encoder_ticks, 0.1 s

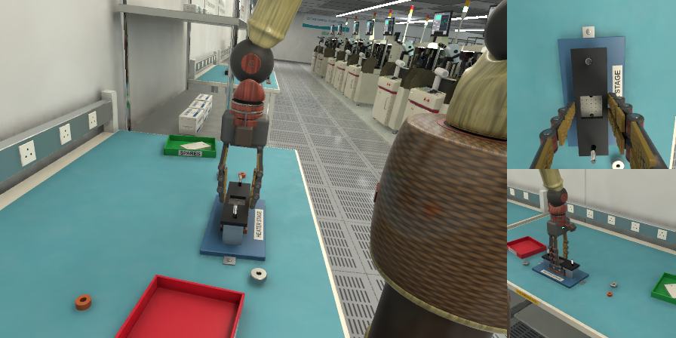R joints -22 20 45 95 0 19 -90, 478 178 929, 0 0 -100, -93 -37 0, 52. Torso joints 388. Camera 228 767 1257, 33 -86 -38, -91 -39 11
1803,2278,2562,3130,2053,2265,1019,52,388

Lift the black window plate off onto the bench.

1803,2273,2560,3132,2054,2269,1018,47,388
